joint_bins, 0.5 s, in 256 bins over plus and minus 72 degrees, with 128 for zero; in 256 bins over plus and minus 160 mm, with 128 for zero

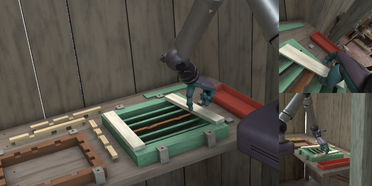R joints -4 40 11 111 120 -52 -27, 486 -15 73, 12 3 -99, -1 -100 -3, 50, tips 15 15 124, 23 80 125, 6 80 125, -10 40 66, -22 39 59. Torso joints 698. Base. Camera -462 804 680, 78 -48 -40, -56 -82 -10

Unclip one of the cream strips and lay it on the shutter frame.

127 131 127 128 126 130 131 135 128 123 129 128 130 128 128 131 129 128 128 129 128 128 129 128 128 128 128
